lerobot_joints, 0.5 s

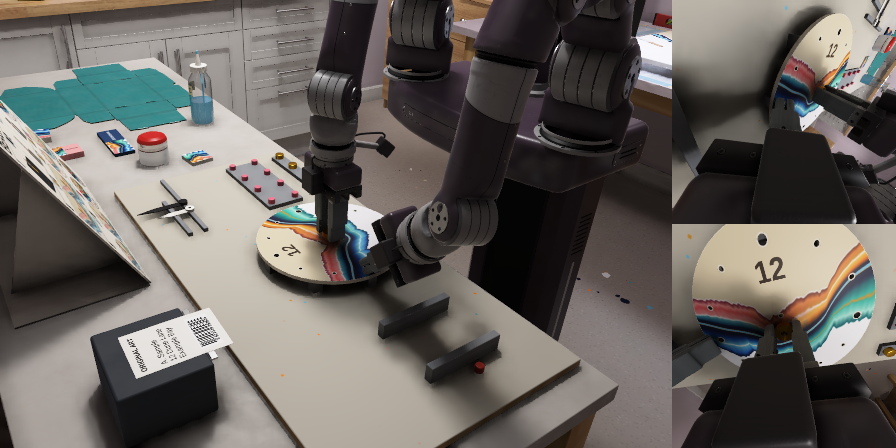R joints -30 28 31 95 0 25 32, 390 3 55, 0 0 -100, -3 -100 0, 25. L joints 15 31 42 93 64 50 -74, 392 118 54, 0 -71 -70, -1 -70 71, 1. Torso joints 715. Base. Camera 862 685 562, -50 -70 -51, -83 56 3
{"right_j1.pos": -30.1, "right_j2.pos": 28.5, "right_j3.pos": 31.2, "right_j4.pos": 94.6, "right_j5.pos": 0.2, "right_j6.pos": 25.3, "right_j7.pos": 31.6, "right_grip.pos": 26, "left_j1.pos": 14.6, "left_j2.pos": 30.9, "left_j3.pos": 42.1, "left_j4.pos": 93.4, "left_j5.pos": 63.9, "left_j6.pos": 49.9, "left_j7.pos": -73.7, "left_grip.pos": 2, "t1.pos": 714.6, "forward.pos": 0.0, "left.pos": 0.0, "turn_left.pos": 0.0}

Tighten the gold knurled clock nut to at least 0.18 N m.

{"right_j1.pos": -30.2, "right_j2.pos": 28.2, "right_j3.pos": 31.2, "right_j4.pos": 94.9, "right_j5.pos": 0.0, "right_j6.pos": 25.0, "right_j7.pos": 94.1, "right_grip.pos": 20, "left_j1.pos": 14.4, "left_j2.pos": 31.1, "left_j3.pos": 42.4, "left_j4.pos": 93.3, "left_j5.pos": 64.4, "left_j6.pos": 49.4, "left_j7.pos": -74.1, "left_grip.pos": 7, "t1.pos": 714.3, "forward.pos": 0.0, "left.pos": -0.1, "turn_left.pos": 0.0}
